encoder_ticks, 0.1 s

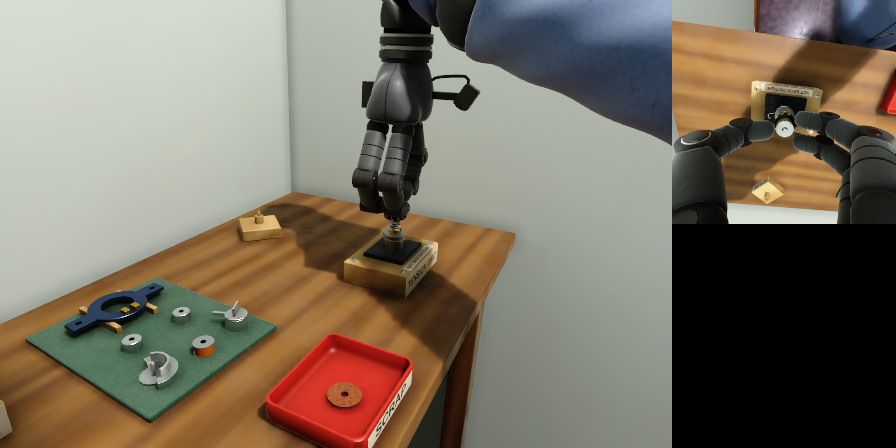R joints 20 -9 -4 88 -20 -109 -108, 791 -69 92, 1 1 -100, -70 72 0, 23, tips 0 -23 158, 15 22 160, -15 22 160. Torso joints 930. Base. Camera 287 188 289, 88 -31 -37, -33 -94 1
2273,1949,2000,3053,1816,805,817,23,0,-23,158,15,22,160,-15,22,160,930,0,0,2048

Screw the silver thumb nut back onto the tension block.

2272,1949,2001,3053,1804,807,594,22,0,-22,158,15,22,160,-15,22,160,931,0,0,2048
